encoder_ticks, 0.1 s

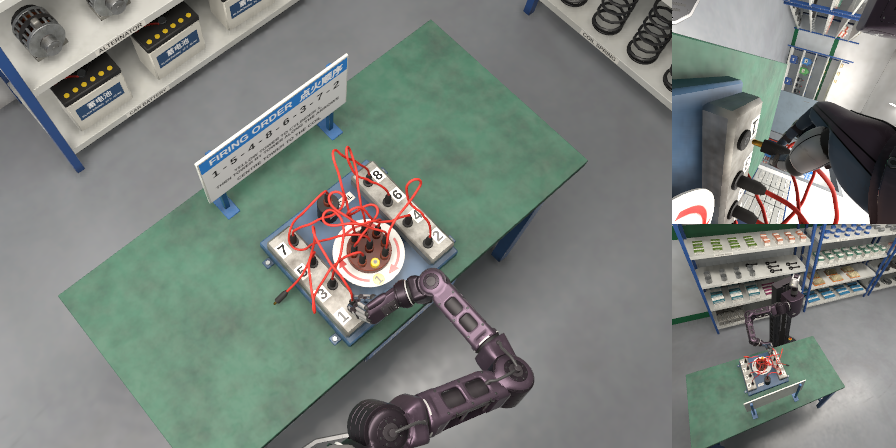R joints 117 134 -126 107 137 -65 -159, 270 -400 121, 86 10 -50, -10 99 4, 4, tips 12 28 105, 13 50 106, 6 38 52, -9 36 47, -19 35 42. Torso joints 663. Base. Camera 61 12 1744, 20 -32 -93, -83 -56 1
3380,3569,616,3261,3611,1308,239,4,12,28,105,13,50,106,6,38,52,-9,36,47,-19,35,42,663,0,0,2048

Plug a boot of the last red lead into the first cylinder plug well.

3391,3569,598,3249,3607,1308,226,0,13,43,100,15,36,101,6,38,52,-9,36,47,-18,35,42,663,0,0,2048
